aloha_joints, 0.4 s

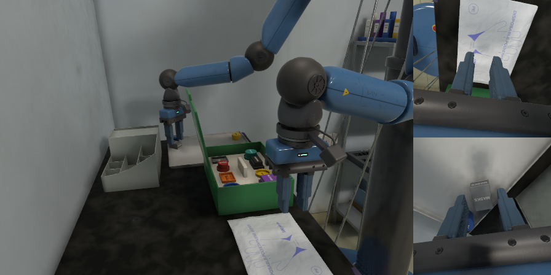R joints 14 23 61 0 -84 31, 557 -334 41, 0 0 -100, 70 71 0, 44. L joints 13 -9 116 0 -107 -104, 367 282 122, 0 0 -100, 100 -2 0, 26. Torso joints 744. Base. Camera 581 717 432, -13 -93 -35, -99 16 -5
[0.229, -0.158, 2.028, 0.001, -1.866, -1.815, 0.27, 0.241, 0.410, 1.063, -0.003, -1.469, 0.538, 0.47, 0.744, 0.000, 0.000, 0.000]

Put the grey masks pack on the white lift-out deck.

[0.228, -0.158, 2.027, 0.000, -1.866, -1.815, 0.27, 0.241, 0.419, 1.005, -0.003, -1.418, 0.537, 0.47, 0.744, 0.000, 0.000, 0.000]
